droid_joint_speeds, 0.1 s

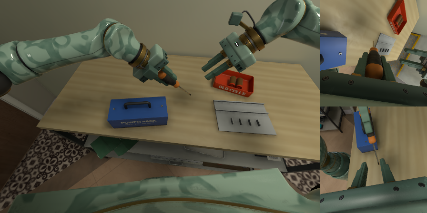R joints 93 65 -83 109 -82 78 -74, 455 -197 228, 0 66 -76, 100 0 0, 30. L joints 90 25 -86 102 -100 59 56, 458 -68 200, 0 -69 -72, -1 -72 69, 28. Torso joints 319. Base. Camera 143 -6 521, 54 -5 -84, -9 -100 0

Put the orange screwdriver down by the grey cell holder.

[-0.01, -0.13, 0.02, 0.03, -0.06, -0.08, 0.19, 0.72, 0.00, 0.00, 0.00, -0.01, 0.01, 0.00, -0.01, 1.00, 0.000, 0.000, 0.000, 0.00]
